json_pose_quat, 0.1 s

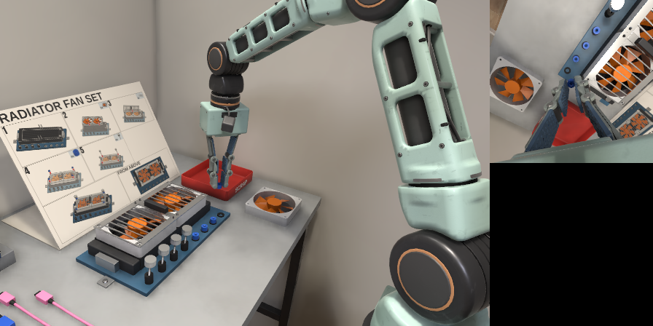R 518 -147 115, 1 0 -100, 50 87 0, 13. Base. Camera 54 441 505, 51 -75 -42, -80 -59 9
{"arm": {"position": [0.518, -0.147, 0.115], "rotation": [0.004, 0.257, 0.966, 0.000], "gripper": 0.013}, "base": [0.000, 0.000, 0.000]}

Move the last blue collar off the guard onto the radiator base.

{"arm": {"position": [0.512, -0.153, 0.101], "rotation": [0.002, 0.257, 0.967, 0.000], "gripper": 0.009}}
